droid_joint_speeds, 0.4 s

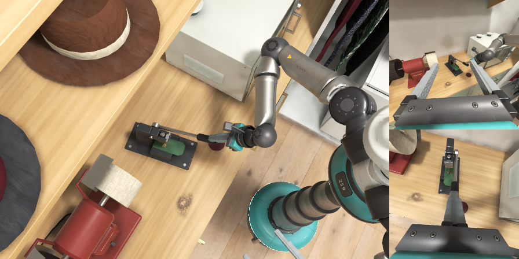R joints 49 67 -74 140 -157 97 104, 362 -271 224, 55 -36 -76, -56 -83 -1, 0. L joints 39 37 9 127 -79 88 -4, 358 100 523, 34 -89 -31, -92 -38 10, 80. Torso joints 477. Camera 524 79 1397, -9 -32 -94, -97 24 1

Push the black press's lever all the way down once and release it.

[0.18, 0.07, 0.18, 0.08, 0.30, 0.11, -0.13, 1.00, -0.01, 0.01, 0.03, 0.02, 0.02, 0.00, 0.01, 0.00, 0.000]
